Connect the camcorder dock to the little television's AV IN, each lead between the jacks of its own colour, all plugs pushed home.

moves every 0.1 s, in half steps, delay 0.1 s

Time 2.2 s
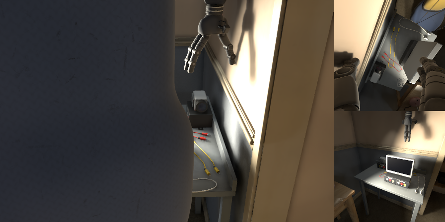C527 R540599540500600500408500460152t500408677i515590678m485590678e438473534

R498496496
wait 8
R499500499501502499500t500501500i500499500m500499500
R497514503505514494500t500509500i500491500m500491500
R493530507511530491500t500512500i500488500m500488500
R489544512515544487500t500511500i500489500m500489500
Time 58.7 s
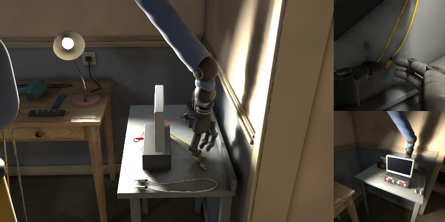C527 R535690527501600502559498581023t500476658i515522660m485522660e465525562

R493522507e509508484
R496516499e508512486
R497512500e504514490
R497508500e504518493
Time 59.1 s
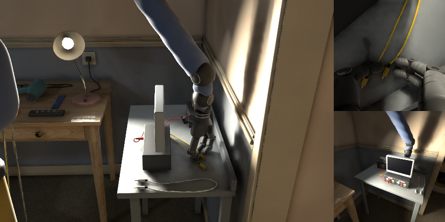C527 R534695529501600502559498581023t500476658i515522660m485522660e466527561

R497504500
Rt500505501i500496500m500496500
Rt500506501m500495500
Rt500501501
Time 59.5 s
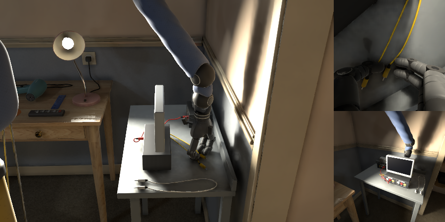C527 R534695529501600502559498581021t500478658i515521660m485521660e466528561

Ri500496500m500495500
Ri500496501m500495501
Rt500499501i500496501m500495500
Ri500496500m500495500
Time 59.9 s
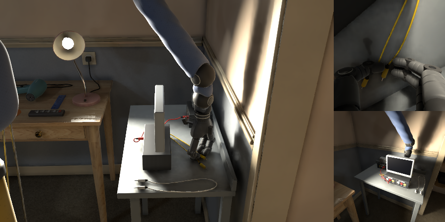C527 R534695529501600502559498581015t500478658i515517660m485515660e466528561

Ri500495500m500495500
Ri500495500m500495500
Ri500496500m500495500
Ri500495500m500495500
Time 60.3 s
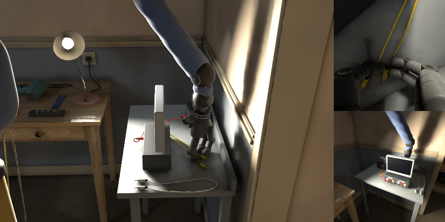C527 R534696529501600502559498581010t500478658i515512660m485509660e466528561

Rm500495500
R497502500i500496500m500496500
Ri500495500m500501500
hold
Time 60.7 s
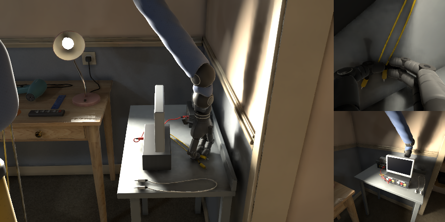C527 R534696529501600502559498581006t500478658i515508660m485505660e466528561

Rt500503501i500501500m500500501
Rt500506499i500499499m500496499
Rt500510497i500496497m500493497
Rt500512495i500492495m500491495
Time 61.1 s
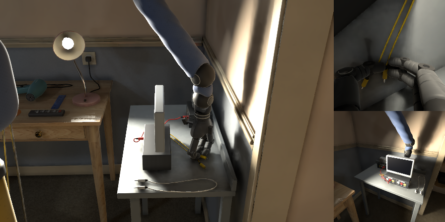C527 R534696529501600502559498581003t500480658i515506660m485505660e466528561

R499494501i500492496m500491496
R497486500t500510496m500491496
R497476500e499488501
R497468500t500507498i500496499m500491496e500486503
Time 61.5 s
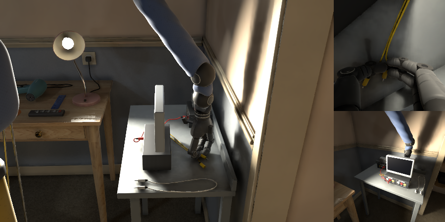C527 R534694529501600502559498581000t500483657i515503658m485505661e465528562

R496460499t500505499i500498500m500493497e497482506
R496462499t500503500i500499500m500495498e499484504
R499474499e503490497
R499490499e507502493
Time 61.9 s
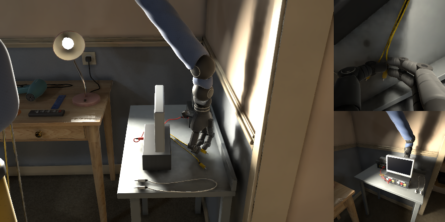C527 R534687529502600502559498581000t500483659i515504660m485506662e464523564

Rt500504498i500498499e505500491
hold
hold
hold
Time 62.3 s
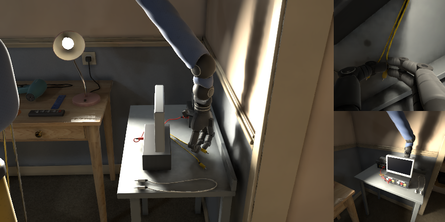C527 R534687529501600502559498581000t500483659i515504660m485506662e464522564

R496474502500496500500
R495456512497488500500
R492460541496466502500e462504541
R483478574494446503500
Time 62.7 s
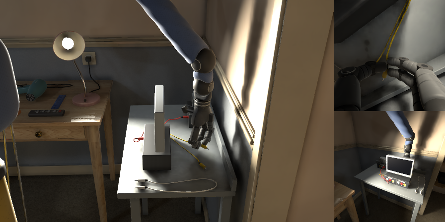C527 R534682531501600501553499585000t500483659i515504660m485506662e461521568

R476482597495440506500
R476476606493442507500
R468476609492452509500
R458478611493462507500
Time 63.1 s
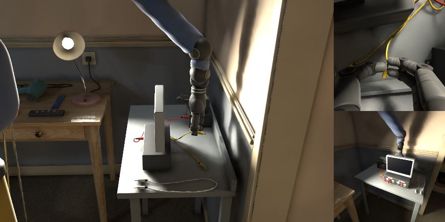C527 R530678551497600496514504599000t500483659i515504660m485506662e451522579

R446482606497474503500
R435486600500480497500
R423492592505482488500
R416496586512484481500e397484568
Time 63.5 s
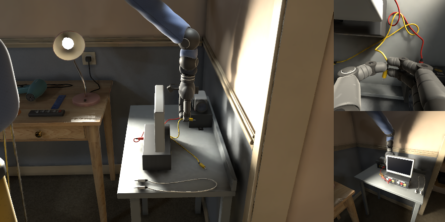C527 R518675573498600494495506600000t500483659i515504660m485506662e436521591

R406498576517488475500e388476566
R401500564521490471500e382478560
R389502544526490469500e385480554
R386502518527492471500e400482538
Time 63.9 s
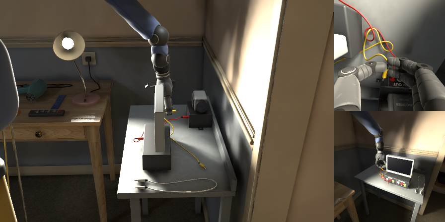C527 R499675590516598508486495599000t500483659i515503660m485506662e411516606

R383500485529492475500e429488527
R392498455527492479500e462494512
R404498430526494486500e504504501
R416500414524494495500
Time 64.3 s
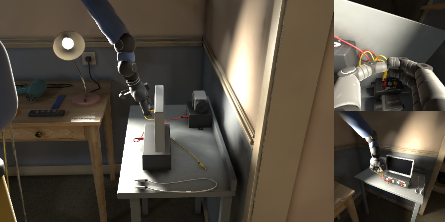C527 R476675586532591528478478595000t500483659i515503660m485506662e394513613

R432502402519492503500
R446504402516492509500
R461504410515494514500
R473506420512494516500
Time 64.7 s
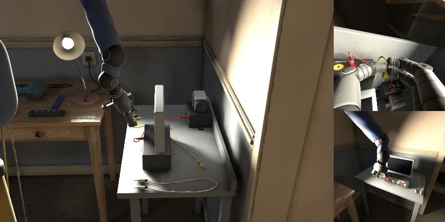C527 R462676567529587541474466591000t500483659i515503660m485506662e408516607

R480508427511492518500
R489510433509492519500
R494516435509492522500e630530397
R499524439509492522500e612538399
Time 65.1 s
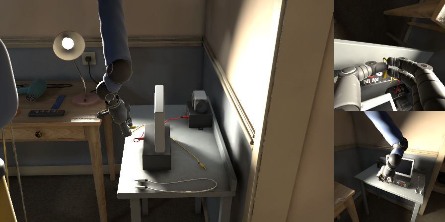C527 R457678553518587547475458587000t500483659i515503660m485506662e437521590

R503528443509492522500e591544410
R504532449508492521500e576542418
R505530459505494518500e553536437
R505518474505496513500i500498499e531526460
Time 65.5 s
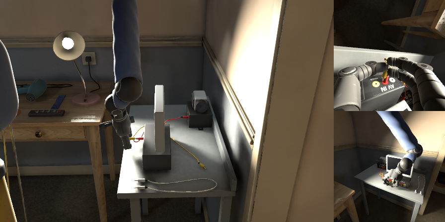C527 R458684543505586551477451584000t500483659i515503660m485506662e457529572

R500508489e513514482
hold
hold
hold
